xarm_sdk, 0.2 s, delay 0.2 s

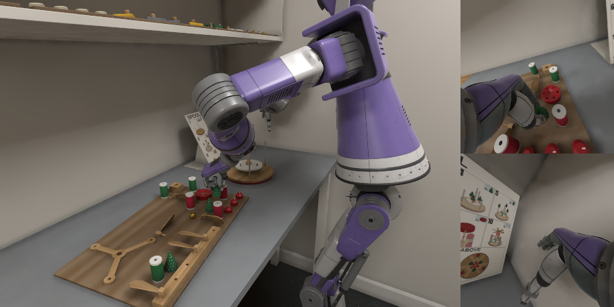R 490 -400 172, 27 -32 -91, 59 -69 42, 96, tips 15 -12 123, 21 106 124, 4 106 125, -13 107 122. L 394 212 71, 8 -19 -98, -91 -41 0, 9, tips 15 -29 124, 15 -62 125, 6 -44 68, -10 -41 60. Base. Camera -135 899 501, 53 -78 -33, -84 -54 -4
right.set_servo_cartesian([490.3, -399.9, 172.4, 155.1, 0.2, 40.2])
right.set_gripper_position(850)
right.move_thumb(14.9, -12.1, 123.0)
right.move_index(21.1, 105.7, 124.2)
right.move_middle(4.0, 106.3, 125.3)
right.move_ring(-12.5, 106.7, 121.6)
left.set_servo_cartesian([393.6, 211.9, 71.2, 179.8, -12.0, -65.9])
left.set_gripper_position(82)
left.move_thumb(15.4, -28.9, 124.5)
left.move_index(15.3, -62.1, 125.1)
left.move_middle(6.5, -44.2, 68.2)
left.move_ring(-9.8, -40.6, 60.4)
base.move(0.0, 0.0, 0.0)

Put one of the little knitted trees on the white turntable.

right.set_servo_cartesian([489.9, -399.8, 171.9, 155.2, 0.3, 40.2])
right.move_thumb(14.9, -12.0, 123.1)
right.move_index(21.1, 105.6, 124.2)
right.move_ring(-12.6, 106.7, 121.6)
left.set_servo_cartesian([395.7, 187.2, 145.7, 179.9, -12.1, -66.7])
left.set_gripper_position(0)
left.move_thumb(16.3, -38.9, 121.5)
left.move_index(17.0, -53.2, 122.1)
left.move_middle(6.5, -44.2, 65.2)
left.move_ring(-9.8, -41.6, 57.4)
base.move(-0.1, 0.2, 0.0)
